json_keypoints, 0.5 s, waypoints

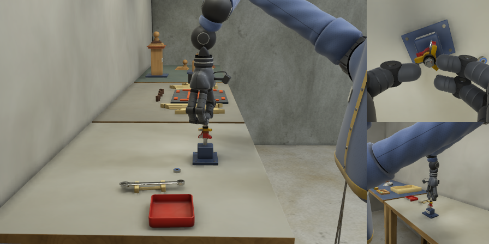R 587 -76 123, 0 -1 -100, 27 96 -1, 17, tips 0 -20 159, 15 20 160, -15 19 160. Base. Camera 447 1229 440, 15 -96 -23, -99 -15 -1
{"arm": {"points": [587.0, -75.5, 243.4, 581.6, -94.1, 123.5, 591.6, -58.4, 123.2], "thumb": [0.0, -20.2, 158.8], "index": [15.2, 19.6, 160.2], "middle": [-15.2, 19.3, 160.3]}, "base": [0.0, 0.0, 0.000]}

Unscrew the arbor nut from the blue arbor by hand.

{"arm": {"points": [586.9, -74.0, 236.3, 584.3, -85.1, 116.4, 588.5, -64.1, 116.2], "thumb": [0.0, -12.8, 158.8], "index": [15.2, 10.2, 160.2], "middle": [-15.2, 9.9, 160.3]}, "base": [0.0, -0.1, 0.000]}
